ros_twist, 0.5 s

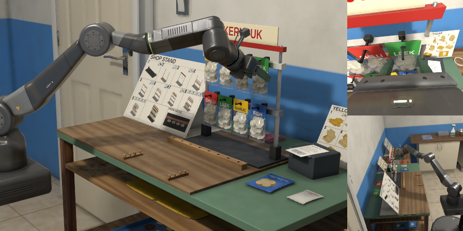R 702 -563 295, 86 -1 -51, -1 -100 0, 63. Base. Camera -591 -1712 617, 61 75 -26, 78 -63 1

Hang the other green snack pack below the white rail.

twist: {linear: {x: 0.000, y: 0.000, z: 0.000}, angular: {x: 0.00, y: 0.00, z: 0.00}}
gripper: {position: 0.078}
cmd_vel: {linear: {x: 0.000, y: 0.000}, angular: {z: 0.000}}
